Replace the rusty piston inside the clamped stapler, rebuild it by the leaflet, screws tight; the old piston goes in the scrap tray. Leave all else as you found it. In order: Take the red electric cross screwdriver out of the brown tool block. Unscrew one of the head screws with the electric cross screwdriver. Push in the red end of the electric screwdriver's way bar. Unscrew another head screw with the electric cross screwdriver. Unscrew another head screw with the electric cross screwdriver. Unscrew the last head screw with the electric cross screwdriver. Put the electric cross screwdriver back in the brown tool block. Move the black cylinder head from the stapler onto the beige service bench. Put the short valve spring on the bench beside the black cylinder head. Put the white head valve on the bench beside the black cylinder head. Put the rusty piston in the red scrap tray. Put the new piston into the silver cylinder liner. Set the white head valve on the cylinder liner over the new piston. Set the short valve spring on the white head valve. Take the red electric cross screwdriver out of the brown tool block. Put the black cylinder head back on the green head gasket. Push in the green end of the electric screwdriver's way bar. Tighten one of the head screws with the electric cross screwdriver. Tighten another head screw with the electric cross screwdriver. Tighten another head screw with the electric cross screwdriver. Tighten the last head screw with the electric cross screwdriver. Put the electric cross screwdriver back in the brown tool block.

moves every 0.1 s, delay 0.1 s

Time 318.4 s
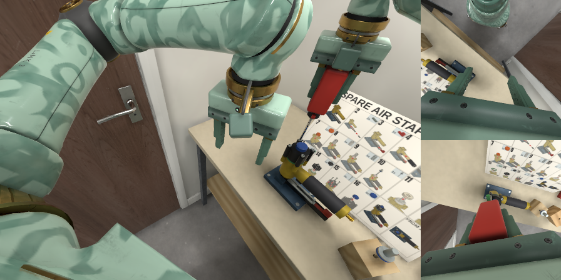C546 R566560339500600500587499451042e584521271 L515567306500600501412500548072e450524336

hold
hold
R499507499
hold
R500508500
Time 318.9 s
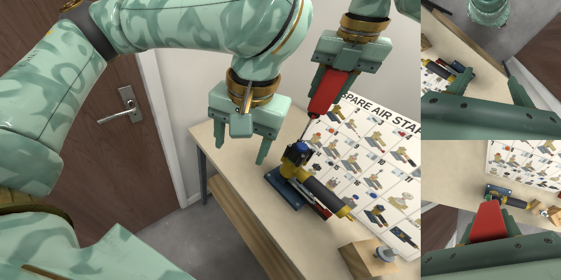C546 R566560339500600500587500451042e584521271 L515567306500600501412500548072e451524336

hold
hold
hold
hold
hold
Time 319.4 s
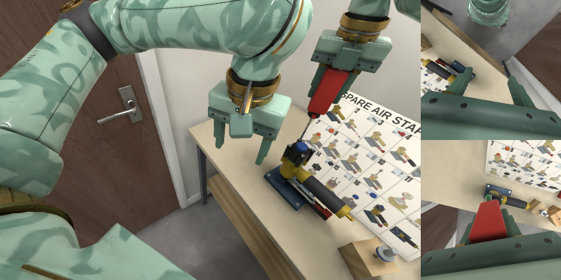C546 R566560339500600500587500451042e584521271 L515567306500600501412500548072e451524336

hold
hold
hold
hold
hold
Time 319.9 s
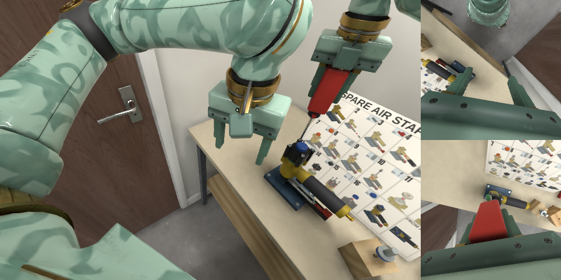C546 R566560339501600500587500451042e584521271 L515567306500600501412500548072e451524336

hold
hold
hold
hold
hold
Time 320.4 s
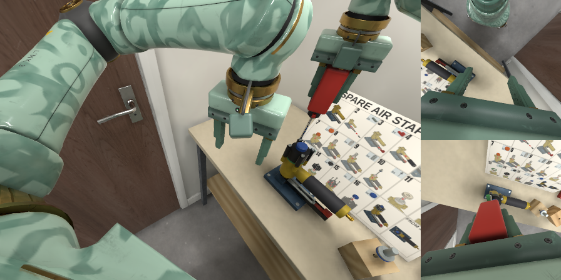C545 R566560339500600500587500451042e584521271 L515567306500600501412500548072e451524336

hold
hold
R500501500
R500493499
R501488497
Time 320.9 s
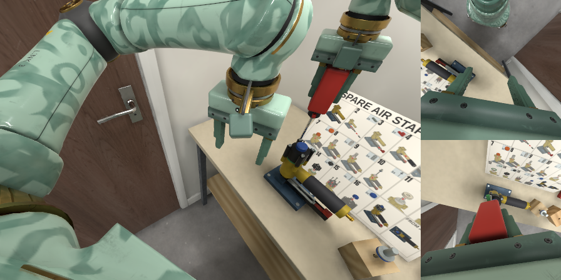C546 R566559339500600500587500451042e583521271 L515567306500600501412500548072e451524336

R503485493
R507489485
R512493480
R513499480
R510503483e523509489 Le499500500
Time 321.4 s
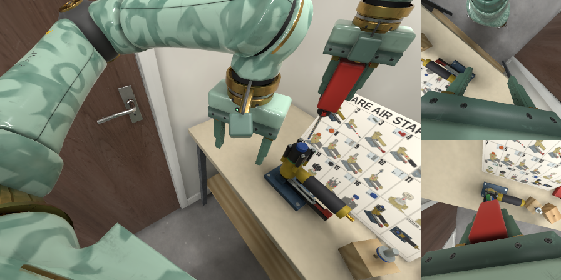C546 R568555335500600499587499451042e589518267 L515567306500600501412500548072e451524336

R505507490e513510495
R501510497
R499511500
R499510500
R500507499
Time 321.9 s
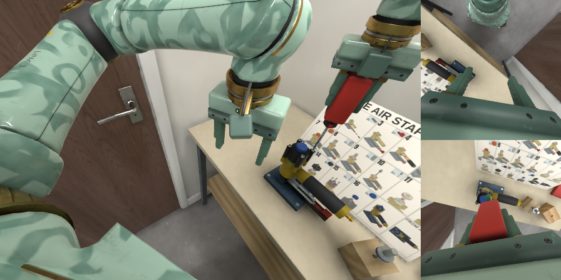C546 R572559329500600499587499451042e596523265 L515568306500600501412500548072e450525336

R499506498
hold
hold
hold
R500506499
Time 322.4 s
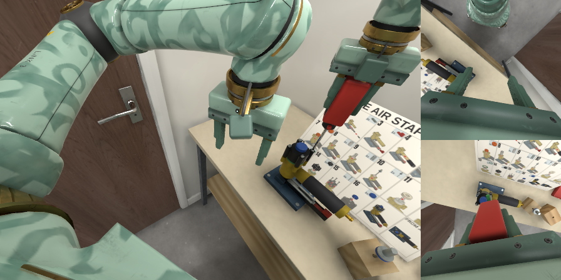C546 R572561330501600500587499451042e597524265 L515568306500600501412500548072e451525336

hold
R500507499
R500508500
hold
hold
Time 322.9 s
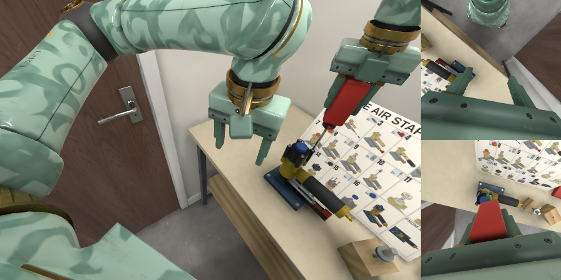C546 R572561330501600500587500451042e597524265 L515568306500600501412500548072e451525336

hold
hold
hold
hold
hold
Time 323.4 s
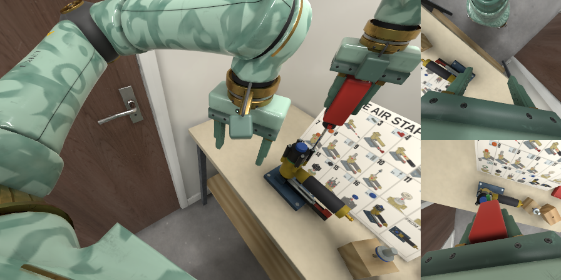C546 R572560330501600500587499451042e597524265 L515568306500600501412500548072e451525336

hold
hold
hold
hold
hold
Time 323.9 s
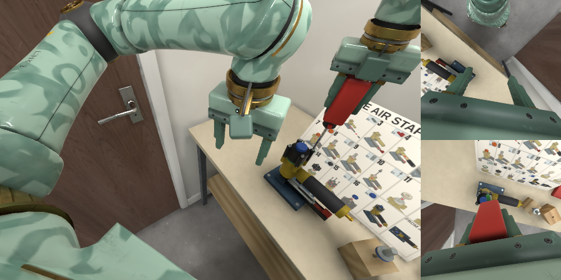C546 R572560330501600500587499451042e597524265 L515568306500600501412500548072e451525336

hold
hold
hold
hold
hold
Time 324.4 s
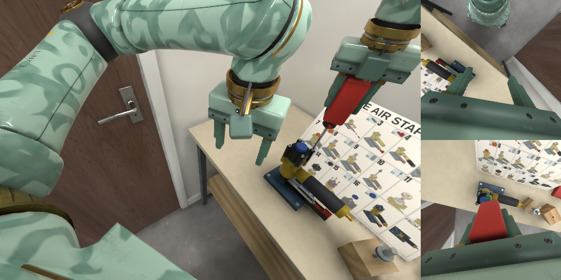C546 R572560330501600500587500451042e597524265 L515568306500600501412500548072e451525336

R500500500 L509503505499502500500
R501489498499499501500 L519506510499505501500
R505481490499494501500 L529509516500508501500e525514500
R510480478500488500500 L536511518501511500500e531521499
R516491464500479500500 L541512520501512499500
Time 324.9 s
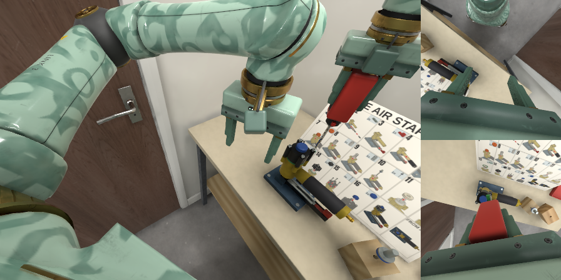C546 R573556328500600499589500454042e597520263 L522570310499600500416499554072e456528336

R522501455500472500500 L543513522500512499500
R525509450499469501500 L543514523500512499500
R524511449499469501500 L542514523501512499500
R523511449499469500500 L542513522501512499500e537520486
R524511449499469500500 L541513522501512499500e539521482
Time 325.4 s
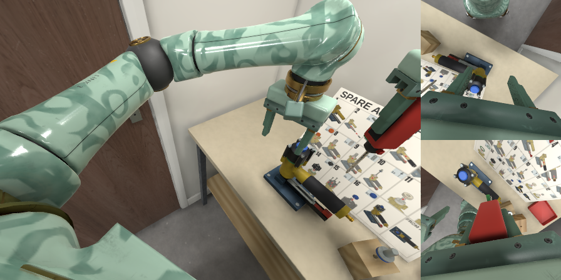C546 R582557308500600500600500495042e616521244 L542576321499600499428500569072e474538332

R524513450499469500500 L539515521501511499500e538518480
R524514450499469500500 L535516518501510499500e536516478
R524515450499469500500 L526517513501508499500e528514481
R523515450500469501500 L516515508501505499500
R522517451500470501500 L507509504
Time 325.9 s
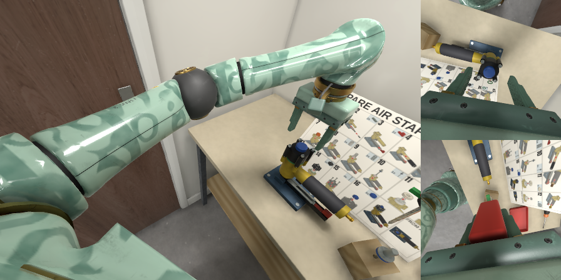C546 R597565279500600499584500555042e629525217 L563585333499600499444500583072e493547322

R523517451500470500500 L502503502
R523517451499470500500
R523518452499470500500
R522519454500471500500
R520520458500474500500
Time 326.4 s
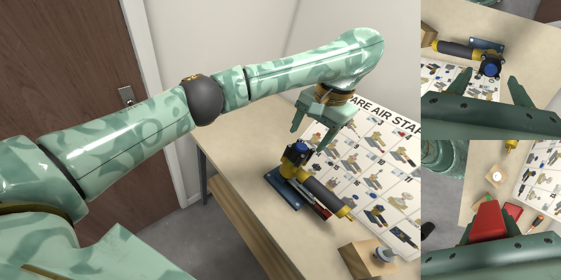C546 R609575253499600499542501591042e630532186 L565588334499600500446500584072e495548321

R515519468500480500500
R510517479499487500500
R505510490499493499500
hold
hold
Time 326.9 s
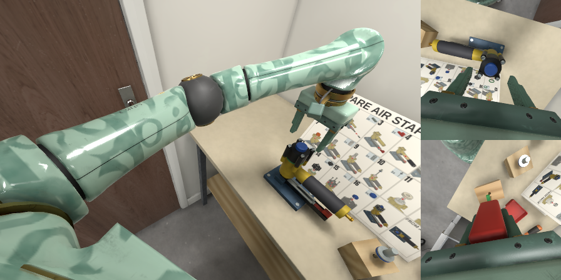C546 R616584239499600499511501599042e625538168 L565588334499600500446500584072e495548321

hold
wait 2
L499499499
L499499498
hold
hold
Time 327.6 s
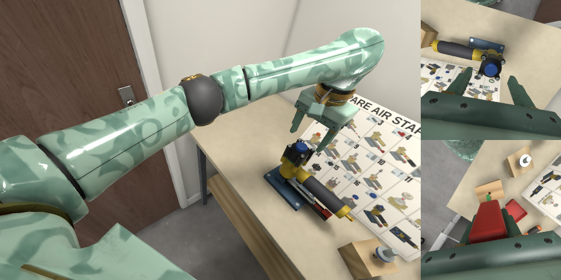C546 R616584239499600499511501599042e625538168 L565588334499600500446500584072e495548321

hold
R497502499
R495507498
R496515498
R498523499
R500532500
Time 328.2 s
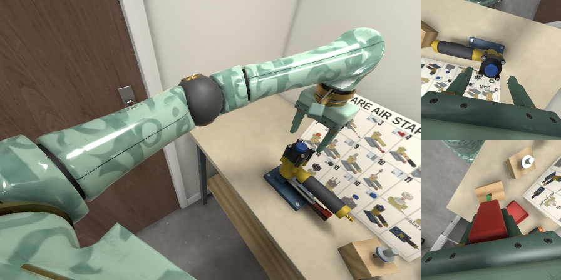C546 R615587238499600499511501599042e625538168 L565588333499600500446500584072e495548321

R500536500
R500534499
R500527499
R500514499
hold
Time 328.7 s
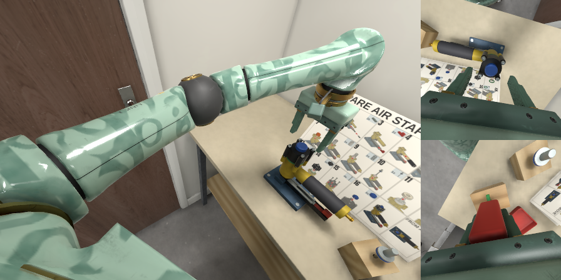C546 R614605238499600499511501599041e625540168 L565588333499600500446500584072e495548321

R501504500
hold
hold
hold
L501507500
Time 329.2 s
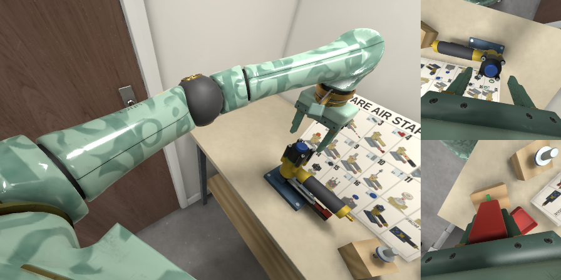C546 R615605238499600499511501599042e625540168 L565588333500600500446500584072e496548321

L501517501
L500527501
L500531501
L500528500
L501520500
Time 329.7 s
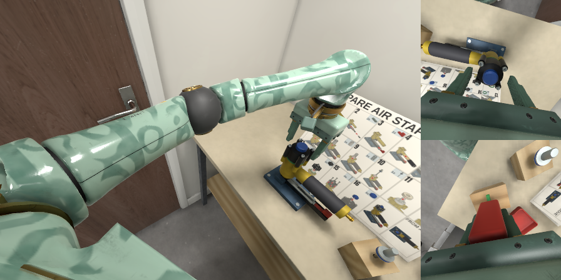C546 R615605238499600499511502599042e626540168 L565598334499600500446500584072e495554320

L501511500
hold
hold
L500499500500500500460
L500500500500500500460
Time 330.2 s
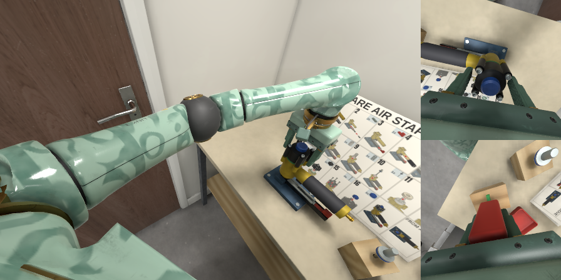C546 R615605238499600499511502599042e626540169 L565604334499600500446499584072e495558319

L500500500500500500460
L500500500500500500490
L501500500500500500490
L501499500500500500490
L501497500
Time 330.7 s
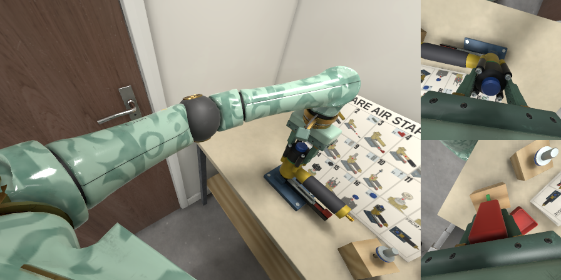C546 R615605238499600499511502599042e626540169 L565603334499600500446499584052e495558319

L501495500
L500494500
hold
hold
hold
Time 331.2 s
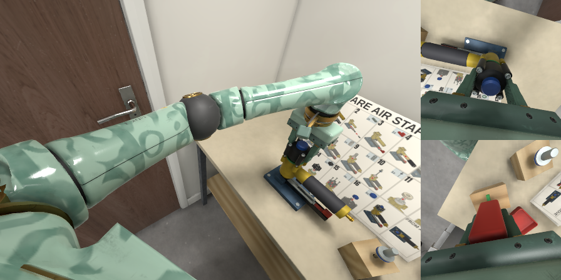C546 R615605238499600499511502599042e625540169 L565602334500600500446500584052e495557320

hold
R500499500500500500500
hold
hold
hold
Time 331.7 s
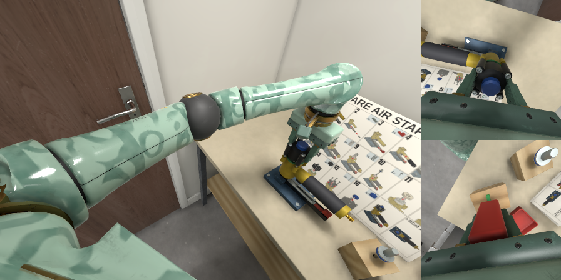C546 R614605238498600498511502599042e625540168 L564602334499600500446500584052e494557319

R499499499500500500500
hold
hold
hold
R499499500500500500524
hold
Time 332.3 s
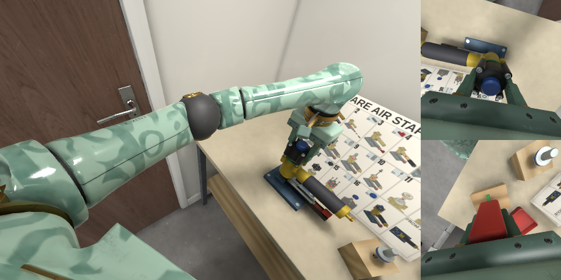C546 R614605238499600498511502599042e625540168 L564602334499600500446500584052e494557319

hold
hold
hold
R500495499 L500492499
R501487499501500499500 L500481499
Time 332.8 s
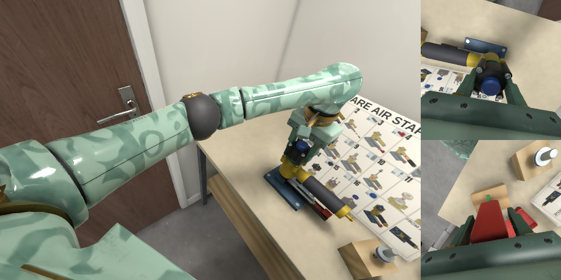C546 R614605238498600498511502599066e625540168 L564602334499600500446500584052e494557319

R501477499 L498472501
R500469499 L495467503
R499464500 L487469511
R498464500 L474477521
R498466501 L467495526
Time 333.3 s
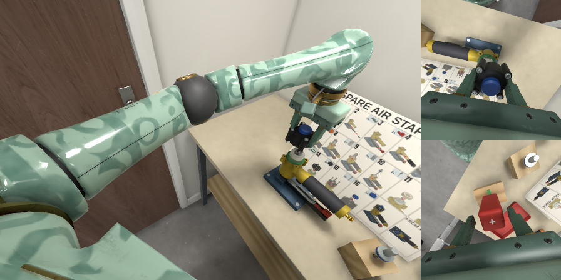C546 R615590238500600500511500599066e624539167 L561587337500600500446499584052e493549323

R499470501 L467516526
R500480500500500501500 L472533522
R500491499 L478543517
L483549514e485535497
L484551512501500500500
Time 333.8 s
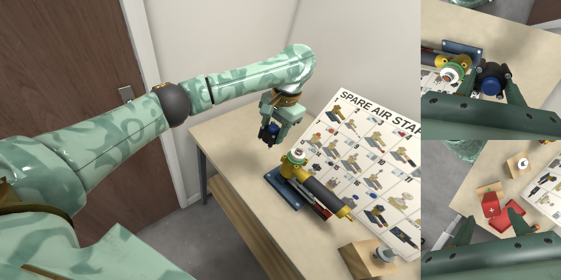C546 R615580238499600500511500599066e625537168 L546601348499600500446500584052e479557329

L485552512
L486552511
L487548509
L489544508
L493537506
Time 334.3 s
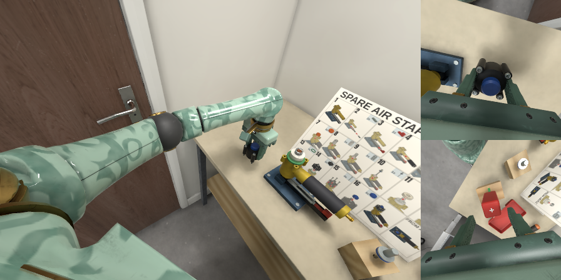C546 R615580238499600500511501599066e625537168 L539626354499600500446499584052e473573325

L497530503
L498519501
L500507499
hold
hold
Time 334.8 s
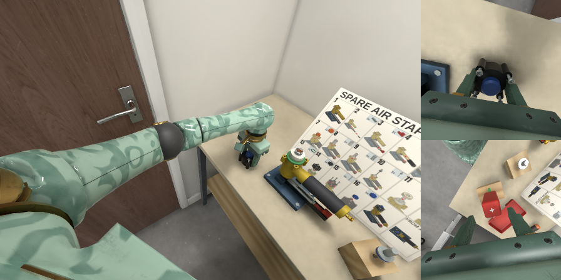C546 R615580238499600500511501599066e625537168 L537640356499600500446499584052e473578322

R500500500
hold
hold
hold
L500499500
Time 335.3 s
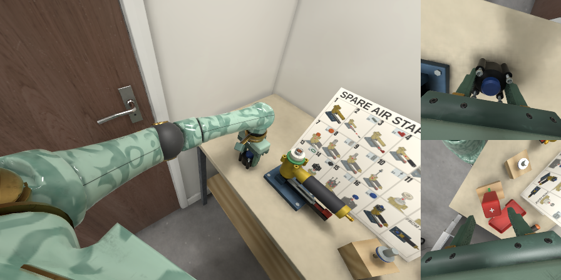C546 R615580238499600500511501599066e625537168 L537640356499600500446499584052e474577322

hold
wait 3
L500500499500500500520
hold
hold
hold
